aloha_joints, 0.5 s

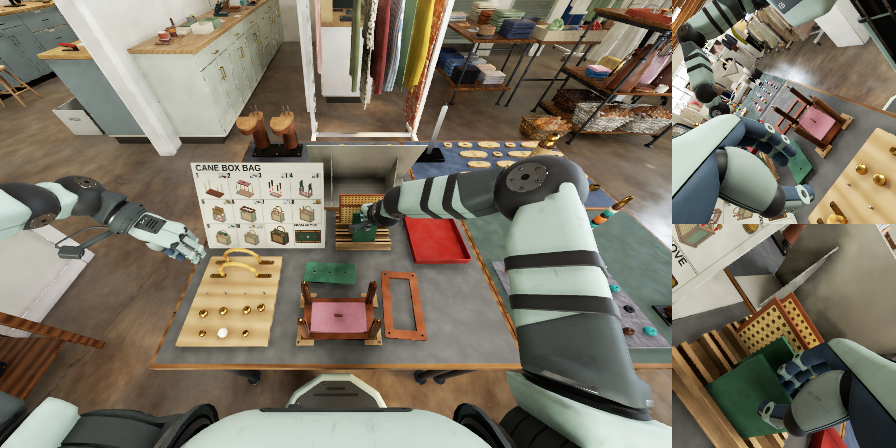R joints 114 13 37 91 29 14 -21, 600 -98 102, 4 -1 -100, 99 15 3, 17, tips 13 25 104, 18 54 105, 3 55 105, -10 55 102. L joints 161 46 -12 102 -6 -71 -116, 387 325 251, -3 -17 -98, 14 97 -17, 30, tips 12 -18 105, 20 -60 105, 5 -61 106, -8 -34 56. Torso joints 742. Base. Head 0 50. Camera 131 2 678, 64 0 -77, 0 -100 0
[2.810, 0.811, -0.212, 1.775, -0.096, -1.244, -2.030, 0.37, 0.012, -0.018, 0.105, 0.020, -0.060, 0.105, 0.005, -0.061, 0.106, -0.008, -0.034, 0.056, 1.995, 0.222, 0.651, 1.595, 0.511, 0.250, -0.366, 0.21, 0.013, 0.025, 0.104, 0.018, 0.054, 0.105, 0.003, 0.055, 0.105, -0.010, 0.055, 0.102, 0.742, 0.000, 0.000, 0.000, -0.001, 0.879]

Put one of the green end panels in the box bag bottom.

[2.809, 0.811, -0.210, 1.774, -0.096, -1.245, -2.029, 0.37, 0.012, -0.018, 0.105, 0.020, -0.060, 0.105, 0.005, -0.061, 0.106, -0.008, -0.034, 0.056, 1.994, 0.222, 0.651, 1.595, 0.511, 0.252, -0.366, 0.08, 0.013, 0.030, 0.105, 0.018, 0.047, 0.105, 0.003, 0.049, 0.105, -0.010, 0.048, 0.102, 0.742, 0.000, 0.000, 0.000, 0.001, 0.879]
